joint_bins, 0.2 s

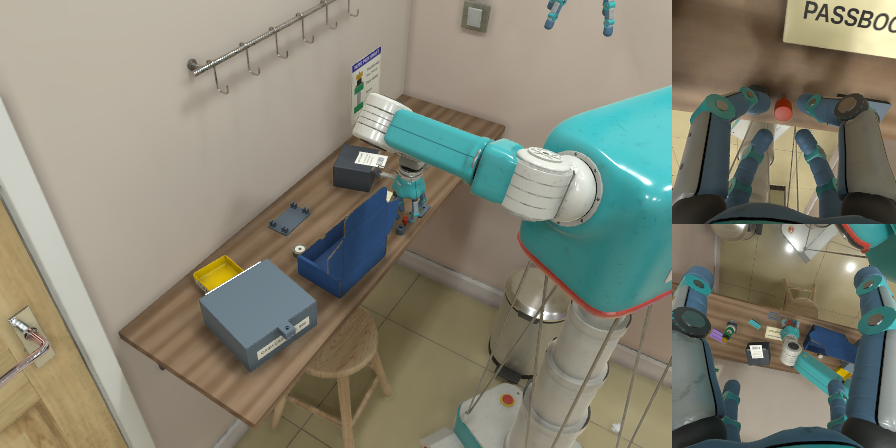R joints 125 31 -54 81 127 -115 3, 290 -11 595, 0 0 -100, 0 100 0, 126, tips 0 -73 123, 72 0 123, 0 72 123, -72 0 123. L joints 83 41 -112 85 -86 50 54, 473 211 46, 0 1 -100, 100 -10 0, 33, tips 0 23 123, 24 0 123, 0 -23 123, -23 0 123. Torso joints 586. Base. Camera -461 878 1011, 67 -33 -66, -44 -90 0

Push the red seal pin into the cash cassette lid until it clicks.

128 128 128 128 128 128 128 255 128 128 128 128 128 128 128 128 128 128 128 128 126 127 128 127 127 127 129 68 128 128 128 128 128 128 128 128 128 128 128 128 128 128 128 128
